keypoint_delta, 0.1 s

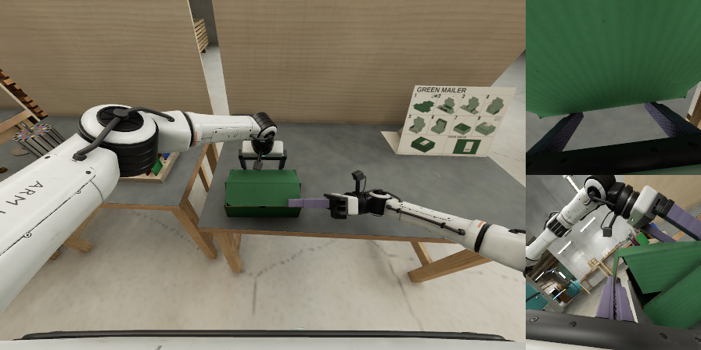R 85 447 284, -100 0 0, 0 77 64, 2. L -1 511 484, 0 95 31, -100 0 1, 128. Base. Head 0 48. Camera 1354, 0 75 66, 100 0 0

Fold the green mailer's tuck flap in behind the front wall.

R500505505500493489500510515 L499500500501500500501500500 B500500500 E499500
